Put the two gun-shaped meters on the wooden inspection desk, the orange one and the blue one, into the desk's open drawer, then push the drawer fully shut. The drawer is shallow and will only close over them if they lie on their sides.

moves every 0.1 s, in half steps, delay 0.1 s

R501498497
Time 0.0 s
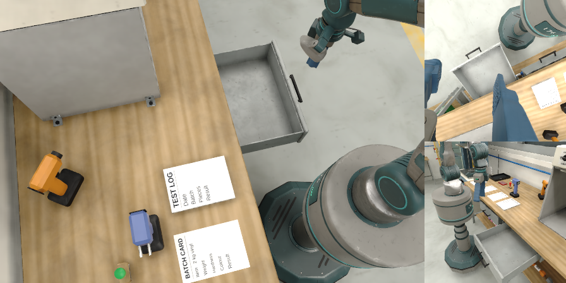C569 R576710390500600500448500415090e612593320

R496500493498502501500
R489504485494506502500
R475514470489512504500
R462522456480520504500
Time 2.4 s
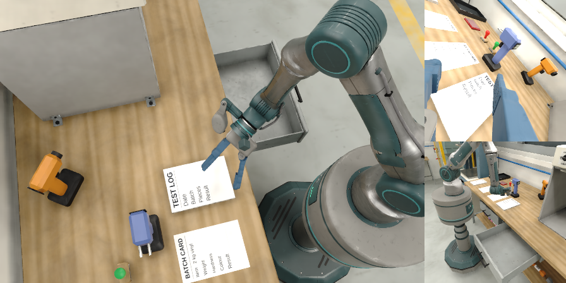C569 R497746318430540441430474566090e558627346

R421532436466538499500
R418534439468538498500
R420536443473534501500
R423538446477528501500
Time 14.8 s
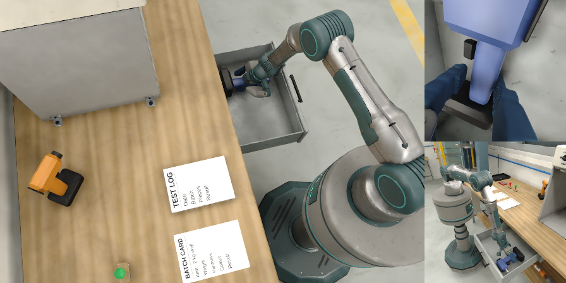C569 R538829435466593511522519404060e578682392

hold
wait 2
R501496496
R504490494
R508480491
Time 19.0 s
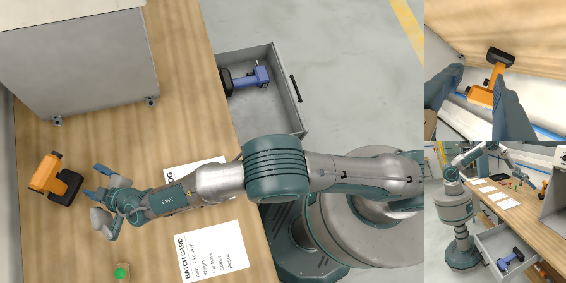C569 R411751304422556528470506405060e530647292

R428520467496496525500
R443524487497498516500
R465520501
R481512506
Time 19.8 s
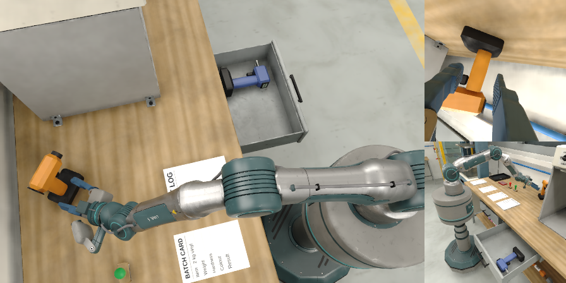C569 R398757299416547525471501404060e524663291

hold
hold
R503496503
R504496507
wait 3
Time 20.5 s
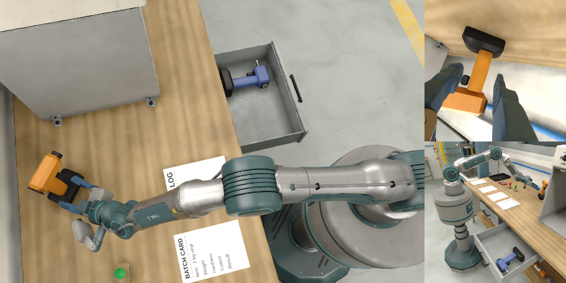C569 R398757300416547525471501404060e524663291

R496502506501500502516
R485510511
R471524520500498500500
R462532525498498501500
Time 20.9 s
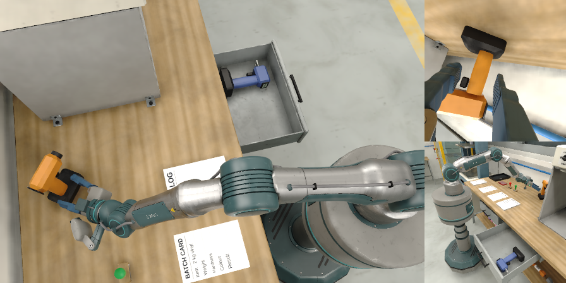C569 R393761303415547525472501404076e522668293

R459532529
R462526525
R467518522
R474514517
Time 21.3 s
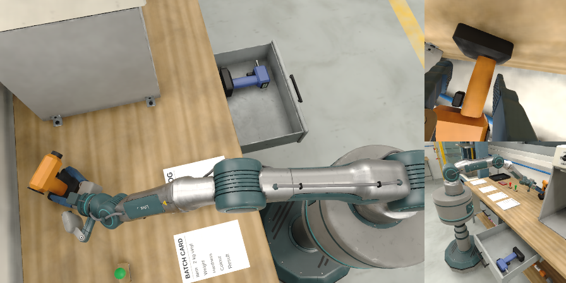C569 R385766307415547525472500404076e520682296

R483506512
R494502508
R499498504
hold
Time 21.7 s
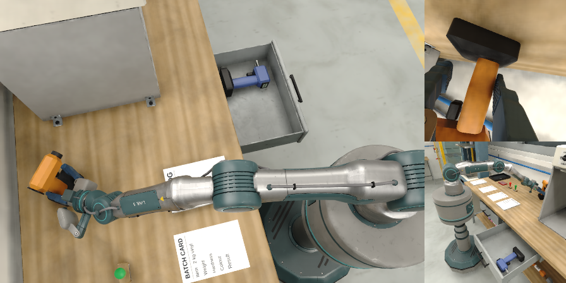C569 R382768309415547525472500404076e519688297

hold
hold
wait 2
R509494501
hold
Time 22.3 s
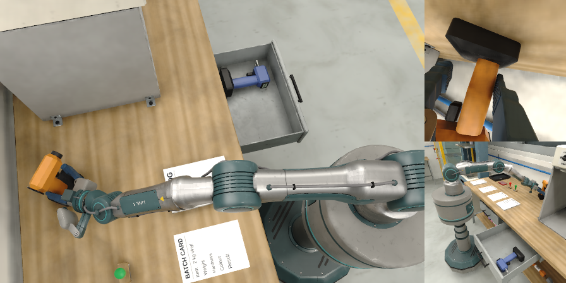C569 R382768309415547525472500404076e519688297

hold
R506498500
hold
hold
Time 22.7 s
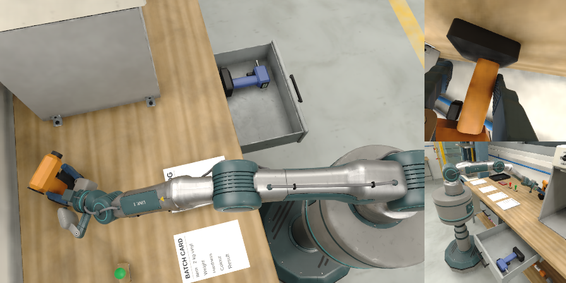C569 R382768309415547525472500404076e519688297

R507496502500500500460
R507496502500500500460
R506496500500500500460
R506496500501500502460
R504496501500500500490
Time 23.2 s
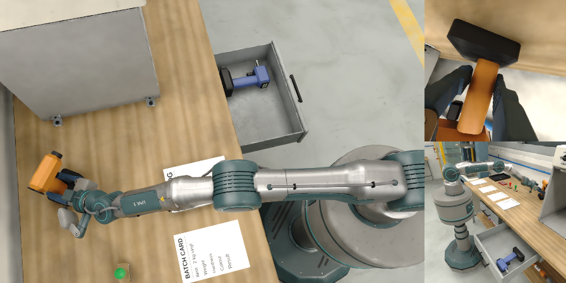C569 R382768309415547525472500404041e519688297

R504496501500500500490
R506496500498500501490
hold
hold
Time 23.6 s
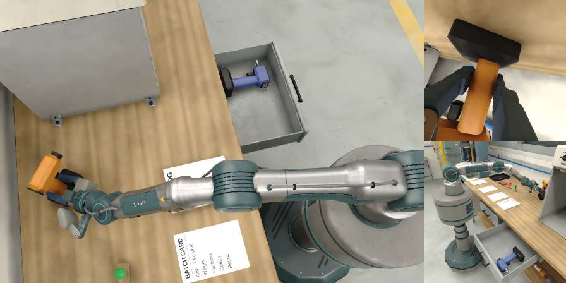C569 R382768309415547525472500404041e519688297

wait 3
R505486503
R507472502
R511442509497502499500
R520420516495506497500
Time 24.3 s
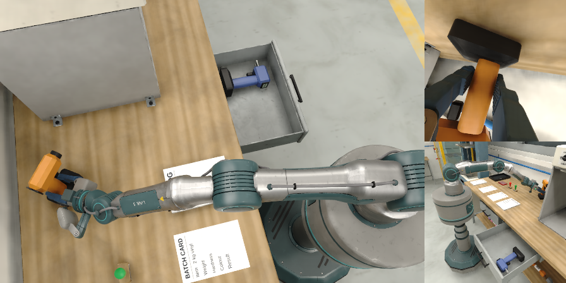C569 R383765309415547524472499404041e520683297

R545416540485516492500
R571430561475526489500
R589448576470534487500
R596466578468536486500
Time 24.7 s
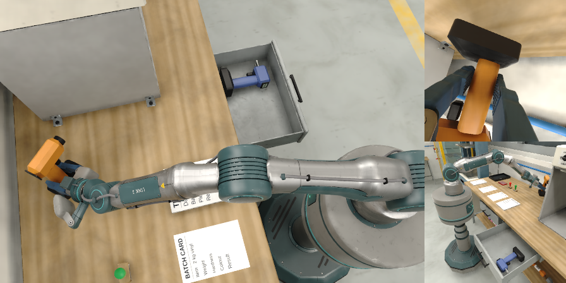C569 R394749320423556529456486411041e524660301

R599476576470536485500
R601480576470536487500
R605482574470536487500
R605484573471536489500
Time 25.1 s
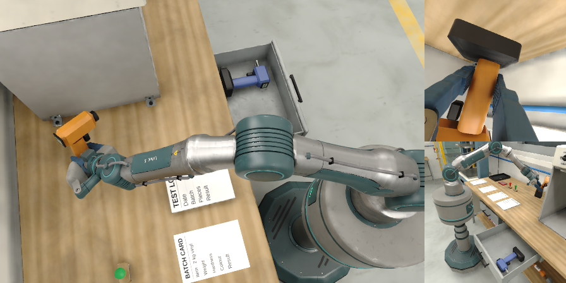C569 R411746334435568533436474427041e532643308

R606486572472536491500
R608488571472538491500
R610490571472536491500
R610492569472536492500
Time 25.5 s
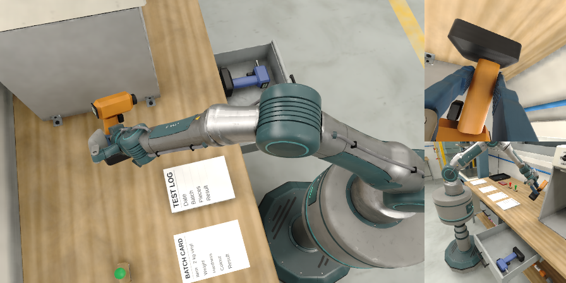C569 R432743348448579532419465453040e541631316

R611492568473536494500
R611492566475536494500
R613494566475536494500
R612494564475536496500
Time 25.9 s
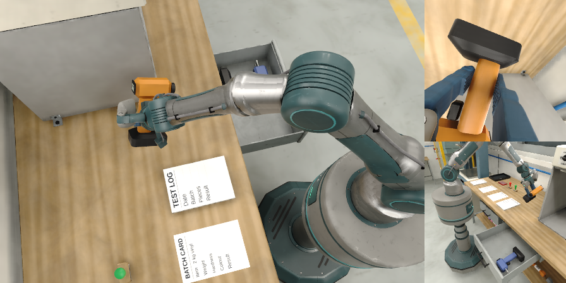C569 R455742362458586528409462482040e552622324

R613494561476536498500
R615494560477538499500
R615496559477538499500
R614500557477538499500
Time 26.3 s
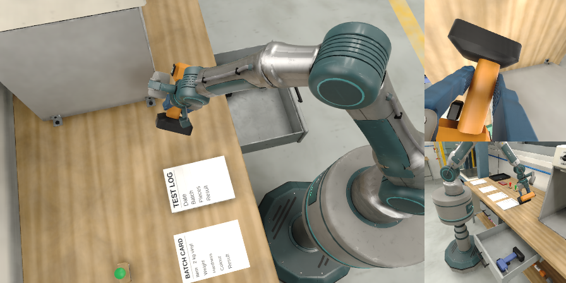C569 R478741375465591523409461514040e563614331

R616504556477538499500
R615506554477538499500
R616506552477538501500
R616508550480538503500
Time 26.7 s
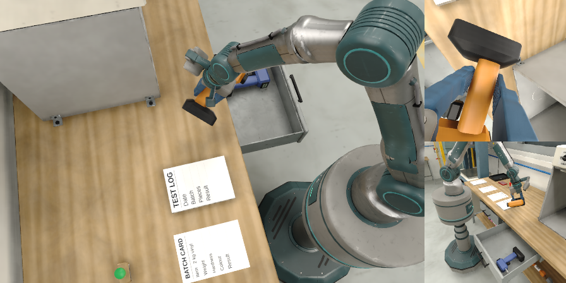C569 R504743387469594514419466548040e574611339

R616508550482538504500
R617506547482538504500
R618508545485538505500
R618514543485538507500
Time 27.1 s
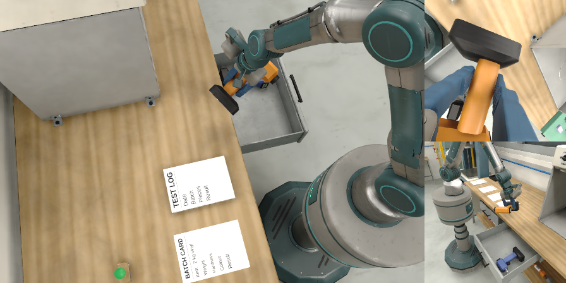C569 R525745396469594511434470569040e585608346

R611532541485538507500
R596552540482538508500
R566582539480532509500
R535604537480524511500
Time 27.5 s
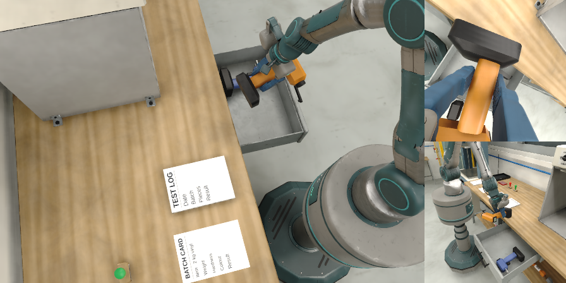C569 R546753406464593508458476588040e593614359

R510618530482518510500
R493620523483514512500
R484622516485510511500
R480622511487508513500
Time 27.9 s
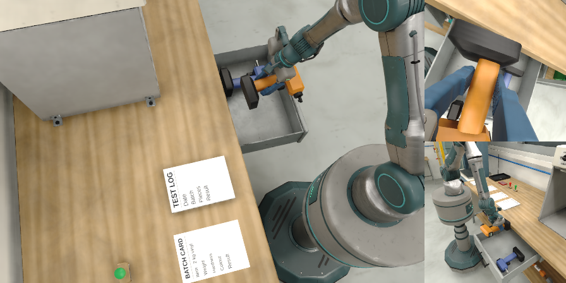C569 R547778412457590500471486595040e590636379

R480624504491506511500
R484624501493506511500
R486618496494504508500
R490608495497504505500
